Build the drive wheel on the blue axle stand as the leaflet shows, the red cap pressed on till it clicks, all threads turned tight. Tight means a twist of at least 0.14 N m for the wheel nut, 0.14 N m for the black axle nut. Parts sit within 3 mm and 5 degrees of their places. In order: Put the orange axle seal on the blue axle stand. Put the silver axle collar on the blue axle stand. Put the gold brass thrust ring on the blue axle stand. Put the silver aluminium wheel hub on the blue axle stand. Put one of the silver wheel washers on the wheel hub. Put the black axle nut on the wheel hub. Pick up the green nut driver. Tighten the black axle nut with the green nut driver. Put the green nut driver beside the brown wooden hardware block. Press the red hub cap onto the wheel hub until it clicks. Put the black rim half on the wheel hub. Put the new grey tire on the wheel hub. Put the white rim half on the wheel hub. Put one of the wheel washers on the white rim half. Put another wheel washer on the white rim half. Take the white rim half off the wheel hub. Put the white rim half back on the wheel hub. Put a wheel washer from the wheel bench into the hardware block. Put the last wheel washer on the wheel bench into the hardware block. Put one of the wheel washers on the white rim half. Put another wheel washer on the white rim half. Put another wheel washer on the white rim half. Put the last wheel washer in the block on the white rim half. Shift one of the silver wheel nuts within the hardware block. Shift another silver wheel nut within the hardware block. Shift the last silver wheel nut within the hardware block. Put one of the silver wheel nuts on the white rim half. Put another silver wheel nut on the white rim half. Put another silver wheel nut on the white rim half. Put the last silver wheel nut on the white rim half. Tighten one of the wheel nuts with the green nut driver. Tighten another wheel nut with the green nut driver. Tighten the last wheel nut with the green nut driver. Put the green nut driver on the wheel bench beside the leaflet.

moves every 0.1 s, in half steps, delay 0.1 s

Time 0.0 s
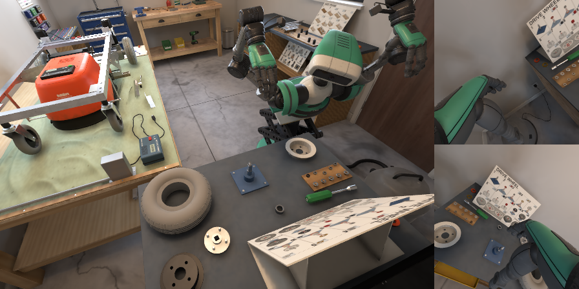C543 R534585414500600500530500404096t515488623i521606624m504606625r487607622l472604602e518597492 L649581425501600500470500595096t515512623i521394624m504394625r487393622l472396602e695589484

hold
R499494503 L499494503
R499484504e490494495 L497484505e498484507
R498472507498500501500e481486493 L498470507497500499500e499470509
R497460509497500499500e477470499 L497456509e501458510
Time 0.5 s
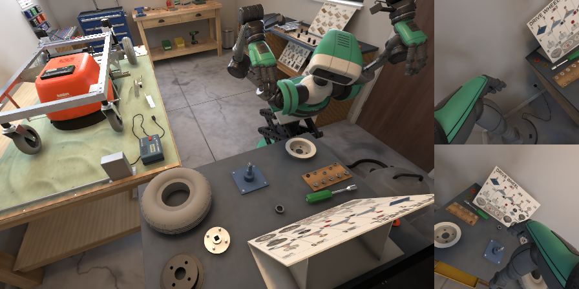C543 R534583414501600500530500404096t515488623i521606624m504606625r487607622l472604602e518597492 L649579426501600500470500595096t515512623i521394624m504394625r487393622l472396602e694588484

R499452509e483458499 L499450509e497456505
R499442504e489448499 L499444504e491452505
R500444500e494446500 L502446499e489454504
R499452498e490448503 L502452499e493456504
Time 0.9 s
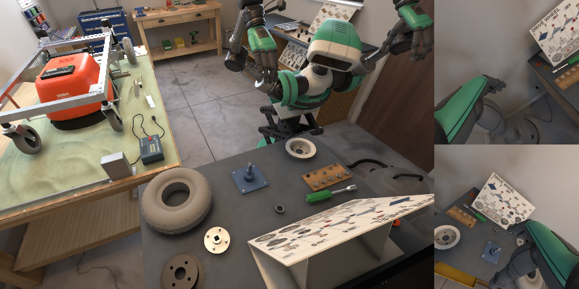C543 R533572416501600499530499404096t515488623i521606624m504606625r487607622l472604602e515589491 L649568427501600499470501595096t515512623i521394624m504394625r487393622l472396602e693578486

R502458499e490452507 L500456500e497458505
R502458499498500501500e490452507 L498458501e497458505
R500456500e492452507 L500456500e495458506
R500456500e494450506 L501456497e495460506
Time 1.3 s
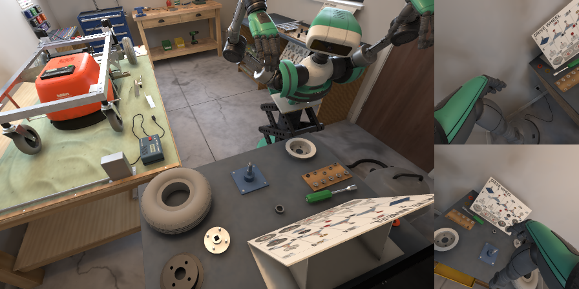C543 R533562416501600499530499405096t515488623i521606624m504606625r487607622l472604602e513578492 L649558428501600499470501595096t515512623i521394624m504394625r487393622l472396602e691569487

R499456498e495450506 L501456497e495460504
R501458497e494452506 L501460497e497462503
R502460499e493452504 L502460499e497462505
R502460499e495452504 L500460500e495462506
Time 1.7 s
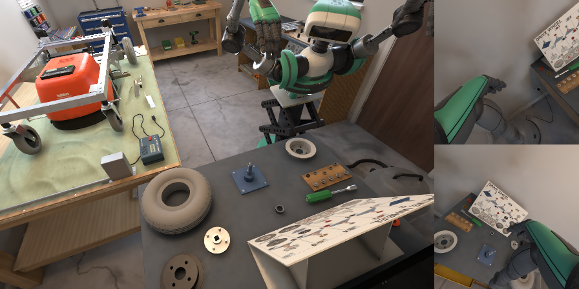C543 R534553415501600499530499404096t515488623i521606624m504606625r487607622l472604602e512567494 L649549427501600499470501595096t515512623i521394624m504394625r487393622l472396602e690560488

R499460498e497452503 L499460498e495462504
R499458498500500500500e497452503 L501460497e493462504
R501458497e499450503 L501458496e490462503
R501460497e499452503 L501460497e490464503
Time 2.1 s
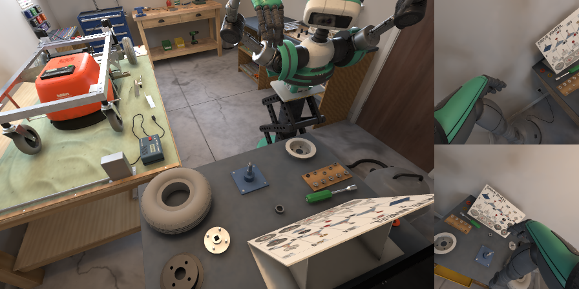C543 R534545415501600499530499405096t515488623i521606624m504606625r487607622l472604602e511557495 L649541427501600499470501595096t515512623i521394624m504394625r487393622l472396602e688552489

R501462497502500499500e498456501 L501464497501500502500e494466502
R501466497e496458499 L503468497e496468501
R503474495e490464503 L503474495e501470502
R503484495e492478500 L501484496e502480499
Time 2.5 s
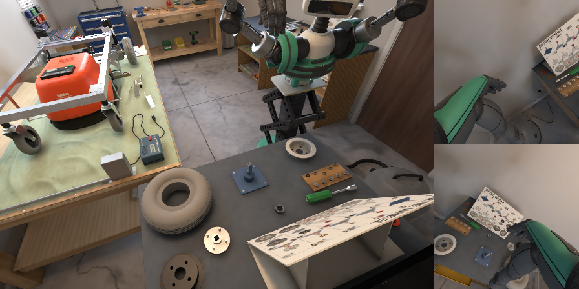C543 R534537414501600500530500404096t515488623i521606624m504606625r487607622l472604602e511548495 L649534426500600500470500595096t515512623i521394624m504394625r487393622l472396602e687545490

R501494497e495492497 L501496496
R499500498501500502500e501502496 L501502497502500499500
Re501500497
R502496499500500500500
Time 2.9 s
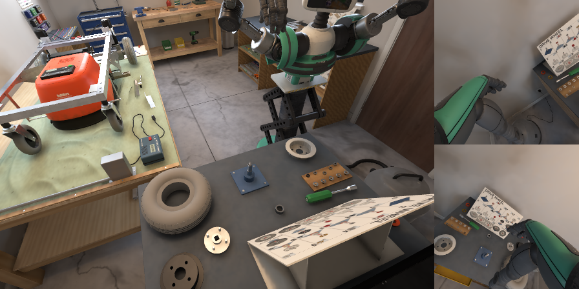C543 R534537414500600501530500404096t515488623i521606624m504606625r487607622l472604602e510545495 L649533425501600501470500595096t515512623i521394624m504394625r487393622l472396602e687543490

R501496502
hold
B500497500
B500491501
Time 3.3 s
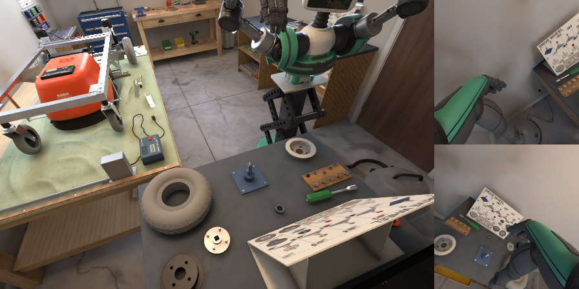C543 R534536414501600500530500404096t515488623i521606624m504606625r487607622l472604602e510545494 L649533425501600501470500595096t515512623i521394624m504394625r487393622l472396602e687543490

B500485501
B500479501
B500473501
B499468502
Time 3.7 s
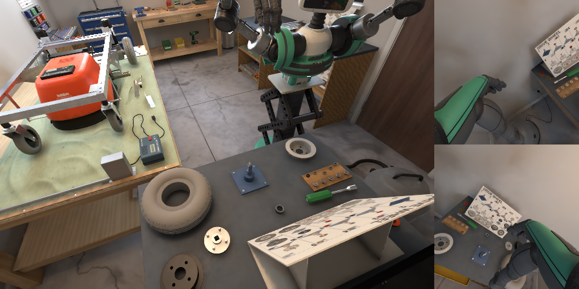C543 R528536411500600500530500405096t515488623i521606624m504606625r487607622l472604602e505545493 L644533423501600501470500595096t515512623i521394624m504394625r487393622l472396602e682543488

B499463503
B499459503
B500455503
B500451503
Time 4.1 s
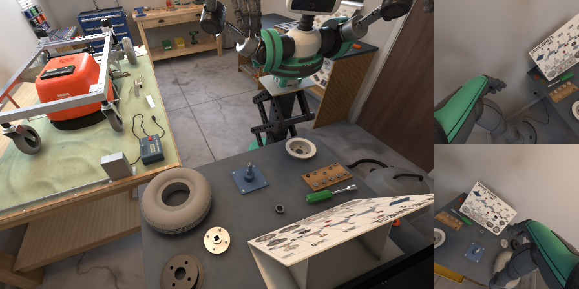C543 R514536407500600500531500405096t515488623i521606624m504606625r487607622l472604602e490545488 L629533420501600500469500595096t515512623i521394624m504394625r487393622l472396602e668542485

B500448503
B499446503
B499444503
B500442504
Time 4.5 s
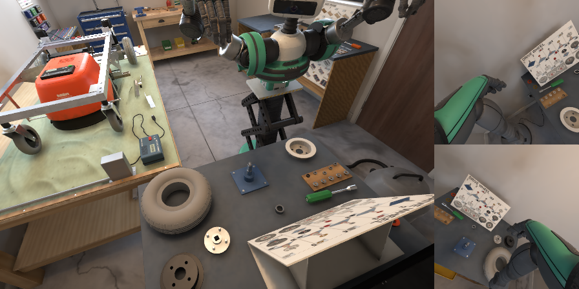C543 R494536399500600500531500405096t515488623i521606624m504606625r487607622l472604602e471545481 L609533413501600501468500595096t515512623i521394624m504394625r487393622l472396602e648542479

B500442504
B499442504
B499442504
B500444504
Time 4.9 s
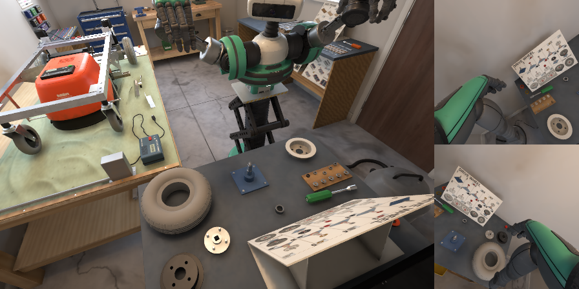C543 R472536391500600500532500405096t515488623i521606624m504606625r487607622l472604602e448545472 L587533406501600501467500594096t515512623i521394624m504394625r487393622l472396602e626542473

B500446503
B499449503
B499451503
B500455503
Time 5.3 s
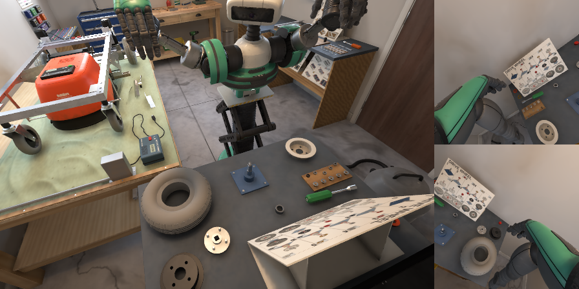C543 R452536383501600500533500406096t515488623i521606624m504606625r487607622l472604602e427545464 L567533399501600501466500594096t515512623i521394624m504394625r487393622l472396602e605542466

B500460502
B500465502
B500469502
B500474502
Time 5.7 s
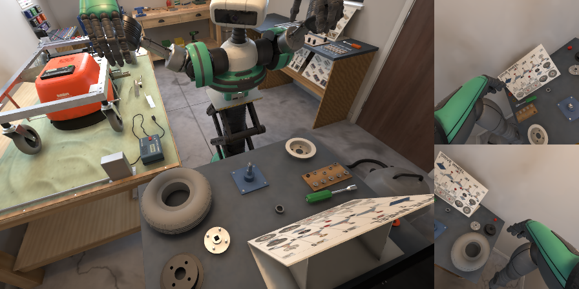C543 R437536377501600501534500406096t515488623i521606624m504606625r487607622l472604602e411545458 L552533394501600501466500594096t515512623i521394624m504394625r487393622l472396602e589542461

B499480501
B499487501
B500493500
hold
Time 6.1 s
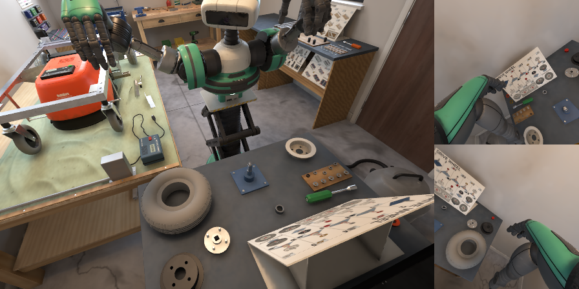C543 R430537374501600501534500406096t515488623i521606624m504606625r487607622l472604602e403545454 L545533392501600501465500594096t515512623i521394624m504394625r487393622l472396602e581542459

hold
hold
hold
hold
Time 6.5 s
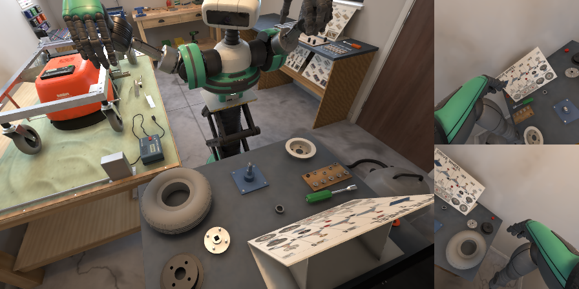C543 R432536375500600500534500406096t515488623i521606624m504606625r487607622l472604602e403545454 L546533392501600501465500594096t515512623i521394624m504394625r487393622l472396602e580542458

hold
hold
hold
E501501
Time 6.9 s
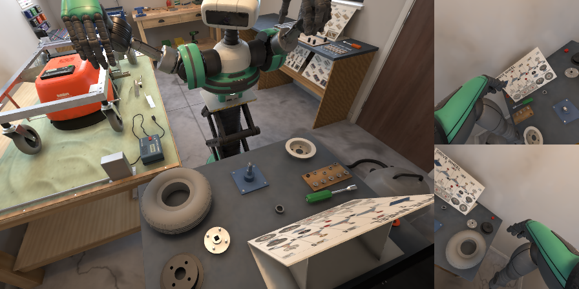C543 R431536375501600500534500406096t515488623i521606624m504606625r487607622l472604602e403545454 L545533392501600501465500594096t515512623i521394624m504394625r487393622l472396602e580542458

E516515
E544541
E579573
E606599
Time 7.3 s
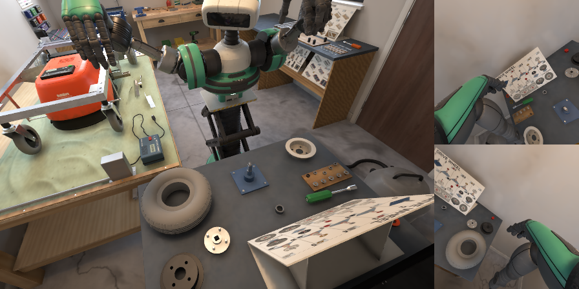C543 R431536375501600500534500406096t515488623i521606624m504606625r487607622l472604602e403545454 L545533392501600501465500594096t515512623i521394624m504394625r487393622l472396602e580542458

E617610
E609602
E582577
hold
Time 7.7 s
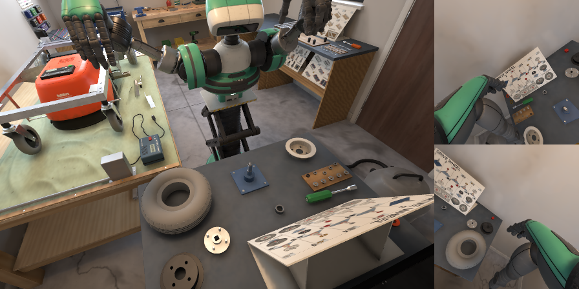C543 R431536375501600500534500406096t515488623i521606624m504606625r487607622l472604602e403545454 L545533392501600501465500594096t515512623i521394624m504394625r487393622l472396602e580542458

hold
hold
hold
hold
